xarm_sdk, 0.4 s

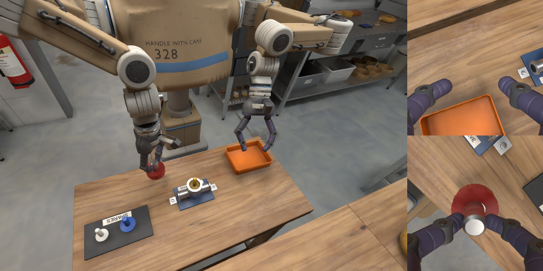R 359 -185 116, 0 0 -100, 73 -69 0, 18, tips 0 -18 145, 0 16 146. L 440 105 170, 54 -20 -82, -34 -94 0, 47, tips 0 32 146, 0 -32 147. Base. Camera 721 -211 627, -60 30 -74, 38 92 7
right.set_servo_cartesian([359.4, -185.3, 115.7, 179.9, 0.2, 46.6])
right.set_gripper_position(121)
right.move_thumb(0.0, -18.1, 145.3)
right.move_index(0.0, 16.4, 146.1)
left.set_servo_cartesian([440.0, 105.3, 169.7, 180.0, -35.1, -19.9])
left.set_gripper_position(319)
left.move_thumb(0.0, 32.3, 145.9)
left.move_index(0.0, -31.7, 146.5)
base.move(0.0, 0.0, 0.0)

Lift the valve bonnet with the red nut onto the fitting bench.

right.set_servo_cartesian([357.8, -185.2, 54.2, 179.9, 0.2, 46.7])
right.set_gripper_position(20)
right.move_thumb(0.0, -7.6, 141.6)
right.move_index(0.0, 1.2, 140.1)
left.set_servo_cartesian([440.2, 105.6, 169.4, 180.0, -35.1, -19.9])
left.move_thumb(0.0, 32.4, 146.0)
left.move_index(0.0, -31.0, 146.7)
base.move(-0.1, 0.1, 0.0)
